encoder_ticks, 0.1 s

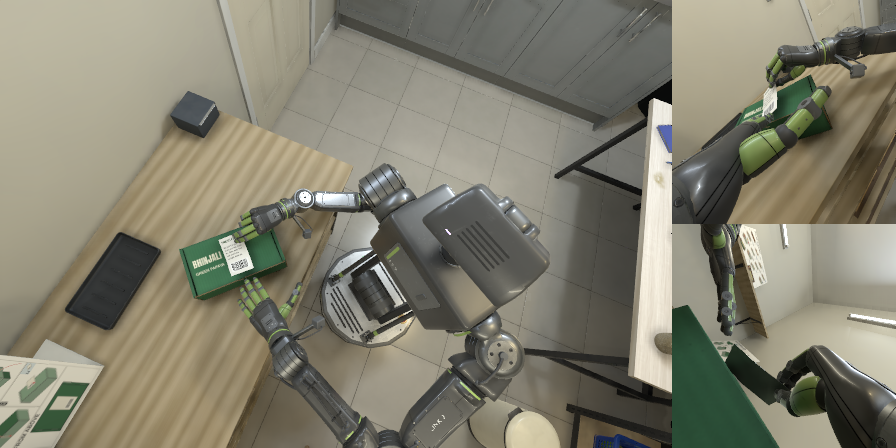R joints -23 4 31 127 102 -26 -101, 412 -351 988, 93 -16 -34, 37 34 86, 0, tips 15 42 124, 23 53 125, 6 51 125, -10 43 56, -22 42 51. L joints 76 18 -88 94 88 -42 -7, 418 -126 937, -8 -20 -98, -18 97 -18, 78, tips 115 -55 47, 27 -142 99, 5 -153 102, -18 -145 97, -40 -123 85. Torso joints 434. Base. Camera 362 -26 1885, -23 -23 -94, -86 51 9
1783,2096,2404,3498,3206,1750,903,0,15,42,124,23,53,125,6,51,125,-10,43,56,-22,42,51,2915,2247,1045,3115,3052,1573,1968,78,115,-55,47,27,-142,99,5,-153,102,-18,-145,97,-40,-123,85,434,0,0,2048

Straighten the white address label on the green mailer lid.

1775,2099,2397,3487,3242,1755,863,0,13,59,116,21,44,121,5,42,120,-10,43,56,-22,42,51,2915,2248,1046,3115,3053,1573,1967,79,115,-55,47,27,-146,94,5,-154,101,-18,-144,98,-40,-123,85,434,0,0,2048
